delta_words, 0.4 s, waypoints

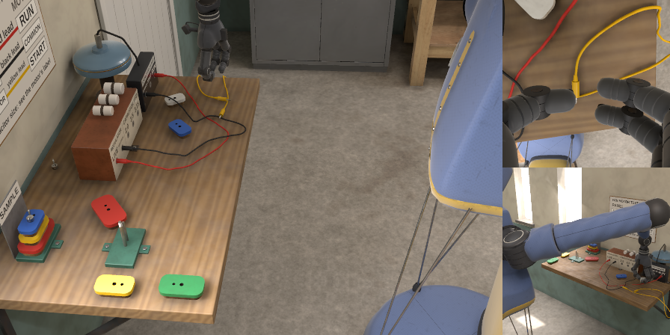R -149 977 1611, 1 100 0, 35 0 94, 20, tips 0 -22 158, 15 20 160, -15 20 160. Base. Camera 1057, -3 64 77, 100 4 0

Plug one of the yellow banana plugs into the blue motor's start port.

R right 10 down 3 near 20 ccw 2 open 1t500499500i500501500m500501500 B500500500
